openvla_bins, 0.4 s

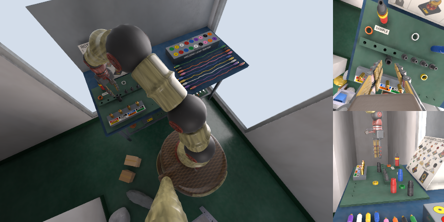R -362 -138 867, 0 42 91, 63 -71 33, 40. Camera 1736, 0 -41 -91

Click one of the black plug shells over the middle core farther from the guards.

128 131 136 128 128 128 77
